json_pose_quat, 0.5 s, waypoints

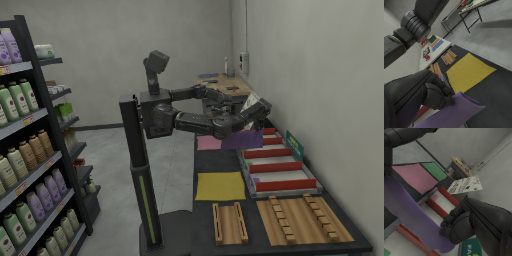R 610 -160 213, 1 3 -100, 24 97 3, 0, tips 13 27 104, 18 39 104, 4 38 104, -10 38 103, -23 40 92. L 430 -118 214, -1 -1 -100, 23 97 -2, 0, tips 12 -32 105, 18 -44 106, 3 -44 106, -11 -39 102, -24 -40 92. Base. Camera 4 -1389 782, 16 92 -37, 97 -21 -10
{"right": {"position": [0.610, -0.160, 0.213], "rotation": [0.005, 0.119, 0.993, 0.015], "gripper": 0.000, "thumb": [0.013, 0.027, 0.104], "index": [0.018, 0.039, 0.104], "middle": [0.004, 0.038, 0.104], "ring": [-0.010, 0.038, 0.103], "little": [-0.023, 0.040, 0.092]}, "left": {"position": [0.430, -0.118, 0.214], "rotation": [0.004, -0.118, -0.993, 0.008], "gripper": 0.000, "thumb": [0.012, -0.032, 0.105], "index": [0.018, -0.044, 0.106], "middle": [0.003, -0.044, 0.106], "ring": [-0.011, -0.039, 0.102], "little": [-0.024, -0.040, 0.092]}, "base": [0.000, 0.000, 0.000]}

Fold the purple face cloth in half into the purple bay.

{"right": {"position": [0.611, -0.164, 0.212], "rotation": [0.004, 0.121, 0.992, 0.018], "thumb": [0.017, 0.056, 0.089], "index": [0.015, 0.022, 0.095], "middle": [0.004, 0.032, 0.100]}, "left": {"position": [0.431, -0.122, 0.212], "rotation": [0.005, -0.118, -0.993, 0.005], "thumb": [0.017, -0.067, 0.086], "index": [0.016, -0.023, 0.096], "middle": [0.004, -0.033, 0.100], "ring": [-0.011, -0.038, 0.102], "little": [-0.023, -0.040, 0.092]}, "base": [0.024, -0.107, 0.006]}
